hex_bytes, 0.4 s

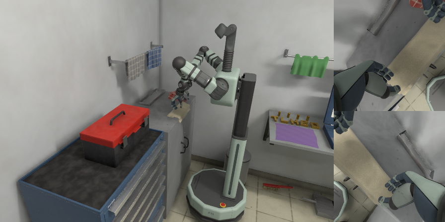R 178 758 1806, 32 94 -14, -86 35 37, 27, tips 13 19 104, 18 59 106, 3 59 105, -10 59 102. L 105 758 1631, 31 94 -13, 86 -34 -38, 26, tips 13 -20 104, 17 -58 105, 3 -58 105, -11 -59 103. Base. Camera 1734, 1 44 90, 100 -2 0

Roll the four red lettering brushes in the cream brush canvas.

83793A7987027F6802A9680080080080080080080080080080080080082C6BA78D8EB7EF7FAAD2800800800800800800800800800800800800800800800
